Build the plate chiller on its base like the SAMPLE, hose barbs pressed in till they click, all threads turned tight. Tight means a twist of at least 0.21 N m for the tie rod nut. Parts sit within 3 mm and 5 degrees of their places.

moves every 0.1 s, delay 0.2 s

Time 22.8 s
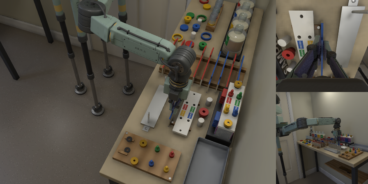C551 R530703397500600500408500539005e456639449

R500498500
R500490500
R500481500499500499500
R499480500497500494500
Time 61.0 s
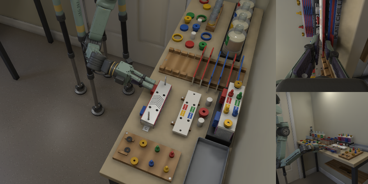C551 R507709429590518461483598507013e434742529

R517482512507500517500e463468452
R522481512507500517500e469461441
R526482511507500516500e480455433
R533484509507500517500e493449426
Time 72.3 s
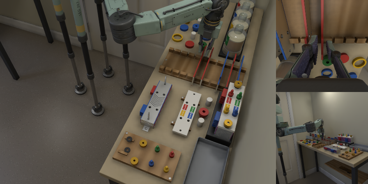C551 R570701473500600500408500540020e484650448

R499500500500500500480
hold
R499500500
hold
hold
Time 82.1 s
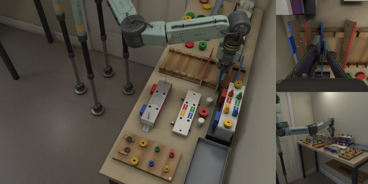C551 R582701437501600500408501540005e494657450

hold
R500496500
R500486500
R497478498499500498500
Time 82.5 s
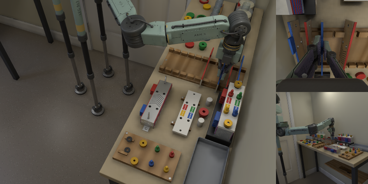C551 R582701437501600500408501540004e494657450

R488480494497500493500
R479486490495500488500e455502489
R472491487495500485500e443510488
R469493486494499483500
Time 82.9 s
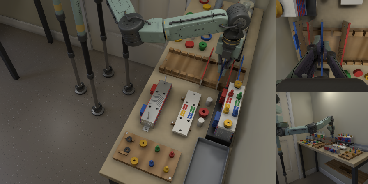C551 R580693436505600497408506540004e490655449

R468494486494499483500
R467497486494500483500e438524503
R467496485494500483500e440525508
R468496486494500484500e445529513
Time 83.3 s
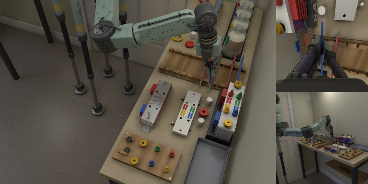C551 R567690430529595487413532537004e464662446

R468496485493500483500e446534519
R467498484493500483500e450538524
R467500485493500483500e454541530
R467503485494500483500e459544535
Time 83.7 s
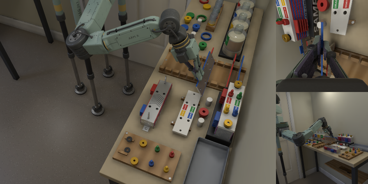C551 R552688424553582477425557532004e439675452

R466505484494500483500e465546540
R464507484493500483500
R465507485493500484500
R464506485493500483500
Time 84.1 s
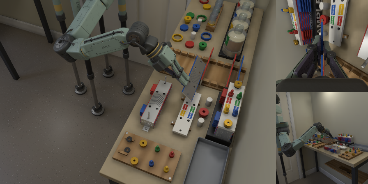C551 R537689417572562470443578525004e420694468

R464505484493500483500e493541546
R464505484493500483500e500536543
R464506485493500483500e507534539
R466506486493500483500e513531533
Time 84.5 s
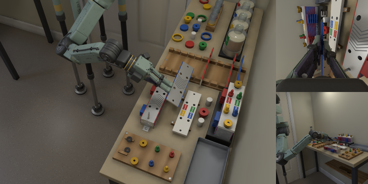C551 R521692411585538464465592515004e415714488

R467506486493500484500
R471506487494500486500
R479507491496500490500
R489508496498500494500
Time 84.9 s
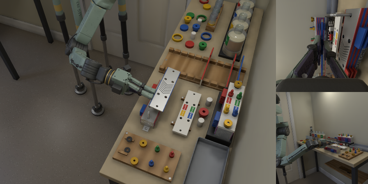C551 R506694404591511461490599504004e420728504

R497509499
R500508499
R501504500
hold
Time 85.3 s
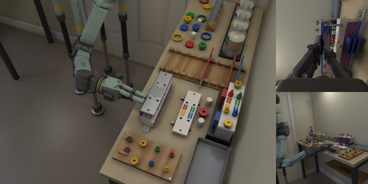C551 R500698402592500461500600500004e425733508

hold
R500504500500500501500
R500509500501500503500
R500511500503500507500
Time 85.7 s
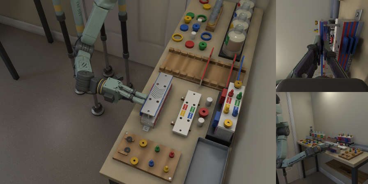C551 R500699402592500461500600500004e426733508

R500510500504500510500e483488494
R500512500504500510500
R500515500504500508500
R501514500503500507500
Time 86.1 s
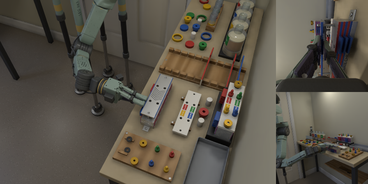C551 R500701402592508461493600503005e423731507

R501507500502499505510
R500501500501499502507
R500500500500500500500
hold
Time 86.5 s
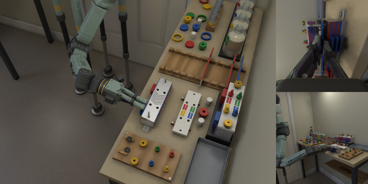C551 R500706402591517461484599507005e420729506

R499499501
R492497503
R486495508500500501507
R492493517502500505500
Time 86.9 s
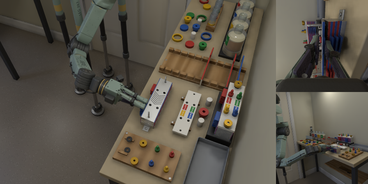C551 R500706402591517461484599507013e420729506

R505491526505500510500
R515490533506500514500e478482498
R521489537506500516500
R525489539507499517500
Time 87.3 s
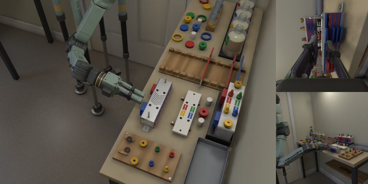C551 R497703409589525462477597510020e416728509

R528489538507499517500
R529489535507500516500e488464462
R533489535507500516500e496458452
R538491532507500516500e509453442
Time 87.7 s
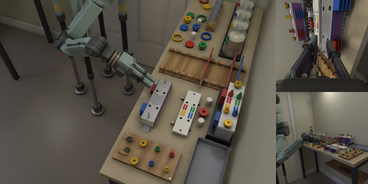C551 R508698426579550466453586519020e407717502

R541494527507500515500e523454439
R544496524507500515500e537454438
R545497522507500515500e549454442
R546498521507500516500e558454447
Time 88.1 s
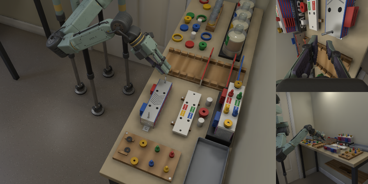C551 R525694439564572472434570528020e410697477

R546500522507499516500e565459457
R544500523507500515500e568463468
R543499524507500516500e570466476
R541500524506500516500e571470485
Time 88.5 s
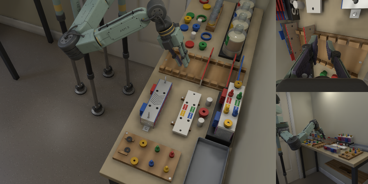C551 R545694449544588481419548534020e435677454

R540500525506500515500e568474493
R539500527507499516500e567469499
R537500526507499515500
R530504522505500512500e550471509
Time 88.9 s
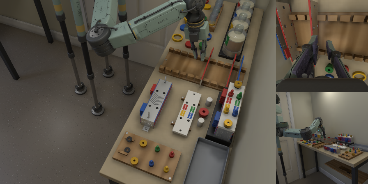C551 R563693459521597491411523539020e467663446

R521511516503500509500e533473509
R511515508502500505500e517490505
R504518502e502506500
R500512499e498505499
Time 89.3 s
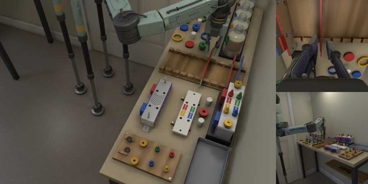C551 R577696469501600499408502539020e489650449

hold
R500500500
hold
R500500500500500500480
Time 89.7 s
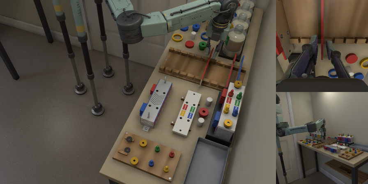C551 R578701469500600500408500539020e490652449

hold
hold
hold
hold
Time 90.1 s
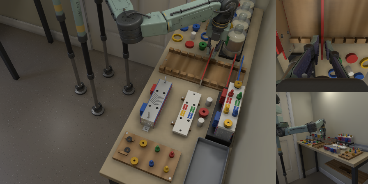C551 R578701469500600500408500539011e490652449

hold
hold
hold
hold
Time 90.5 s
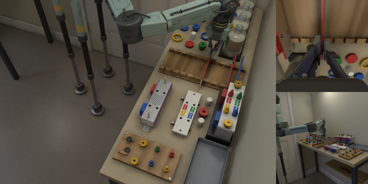C551 R578701469500600500408500539004e490652449

Re503515500
Re505528500
hold
Re508533504
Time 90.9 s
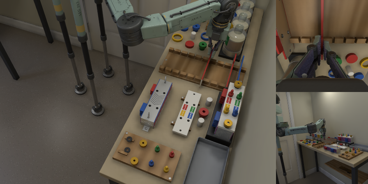C551 R578700469500600500408500539004e491654449

Re510541506
Re509533507
R500494500
R500484500e504491500
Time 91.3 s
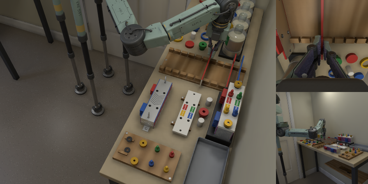C551 R578701469500600500408500539004e494668451

R496479498499500497500e490480494
R488482493496500491500e471481489
R481489488494500487500e454486487
R476495485494500485500e442491488
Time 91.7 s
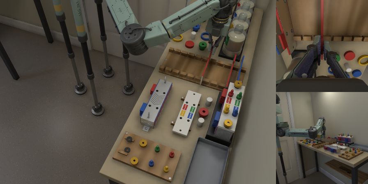C551 R576694468504600498408504539004e494667451

R474497483494500484500e438502492
R472497483494500483500
R473496483494500483500
R472496483493500483500
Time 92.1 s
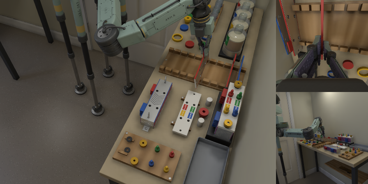C551 R566692462528595488412530537004e470664446

R472497483493500484500
R471497482493500484500
R471496482493500484500
R470495482493500483500
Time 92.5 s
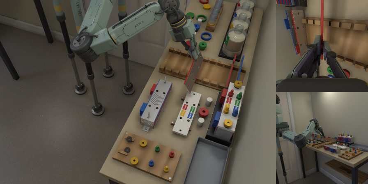C551 R553690454551583478423556533004e445677451

R470496482493501483500
R471499482493500484500
R472502481493500484500
R472503481493500483500e479548563
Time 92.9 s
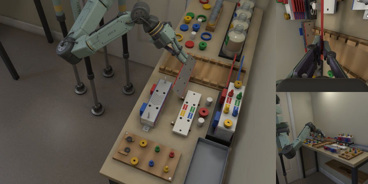C551 R540688446571564470441577525004e423696467

R472505481493500483500e487546567
R473507481493500483500e497542565
R475508482493500484500e505536557
R474508482493501484500e511531552
